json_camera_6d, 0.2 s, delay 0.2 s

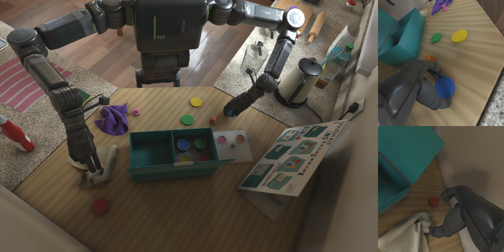R -326 103 842, -12 53 84, 39 81 -45, 74, tips 15 2 125, 24 91 126, 6 91 125, -10 40 66, -21 39 60. L 213 -77 1228, -16 45 88, 88 -34 34, 56, tips 15 -10 125, 24 -80 126, 6 -81 126, -10 -40 66, -22 -39 60. Base. Camera 988, 12 -52 -85
{"right": {"position": [-0.326, 0.103, 0.842], "rotation": [0.915, -0.273, 0.297, 0.386, 0.806, -0.449], "gripper": 0.074, "thumb": [0.015, 0.002, 0.125], "index": [0.024, 0.091, 0.126], "middle": [0.006, 0.091, 0.125], "ring": [-0.010, 0.040, 0.066], "little": [-0.021, 0.039, 0.060]}, "left": {"position": [0.213, -0.077, 1.228], "rotation": [-0.452, -0.824, 0.342, 0.877, -0.340, 0.340], "gripper": 0.056, "thumb": [0.015, -0.010, 0.125], "index": [0.024, -0.080, 0.126], "middle": [0.006, -0.081, 0.126], "ring": [-0.010, -0.040, 0.066], "little": [-0.022, -0.039, 0.060]}, "base": [0.000, 0.000, 0.000]}

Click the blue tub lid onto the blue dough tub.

{"right": {"position": [-0.325, 0.104, 0.842], "rotation": [0.915, -0.274, 0.297, 0.386, 0.806, -0.448], "gripper": 0.074, "thumb": [0.015, 0.002, 0.125], "index": [0.024, 0.090, 0.126], "middle": [0.006, 0.091, 0.125], "ring": [-0.010, 0.040, 0.066], "little": [-0.021, 0.039, 0.060]}, "left": {"position": [0.214, -0.076, 1.230], "rotation": [-0.453, -0.824, 0.342, 0.877, -0.342, 0.337], "gripper": 0.039, "thumb": [0.015, -0.014, 0.124], "index": [0.024, -0.076, 0.125], "middle": [0.006, -0.077, 0.125], "ring": [-0.010, -0.040, 0.066], "little": [-0.021, -0.039, 0.059]}, "base": [0.000, 0.000, 0.000]}
